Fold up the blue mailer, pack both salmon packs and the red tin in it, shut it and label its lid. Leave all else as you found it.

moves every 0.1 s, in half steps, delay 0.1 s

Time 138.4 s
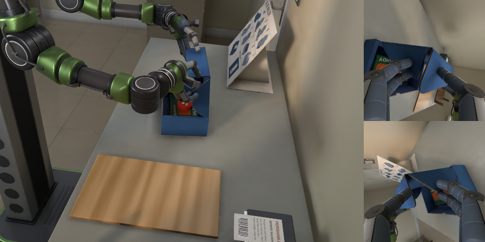C535 R518633490554555564478582447044t500469645i512530647m488530646e404602475 L520633544549556433518418445044t500531645i512469647m488471646e403604591

R500500504504500498500t500498500i500502500m500502500 L498500500504500500500t500499500i500499500m500497500
R503502508507498495500 L499498504510498497500t500501500
R505502511511498495500 L497498506514496496500m500498500
R506502513511496495500 L497496510516496496500m500499500
R506502515511496495500 L497496510516496496500
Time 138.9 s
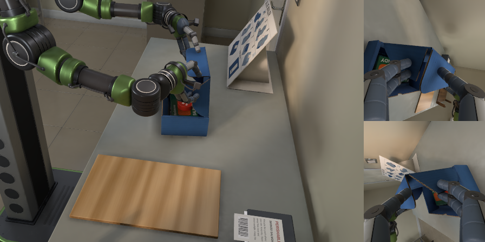C535 R519633491554552566480584449047t500467645i512532647m488532646e405602474 L520633544551558436518420442048t500533646i512468647m488468646e403604591

R506504515511496495500 L498496512516498496500
R506504515511496495500 L497496510516498496500
R506504515511496495500 L497496510516496498500t500498500
R506504513 Lm500502500
L499498504506498499500
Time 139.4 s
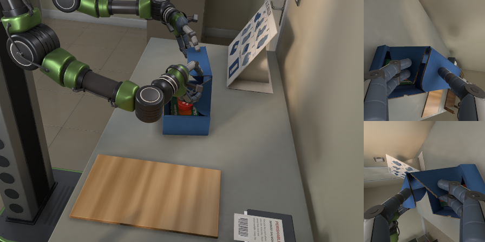C535 R520633493554545571485589456048t500467645i512533646m488531646e409601474 L520632546553563444517427434049t500534646i512468647m488467647e400604591

Ri500499500
Rm500503501 Lm500503500
hold
Ri500499501m500504501
R496500497 Lm500503500
R496496482 Lm500504500
R496494468m500504500
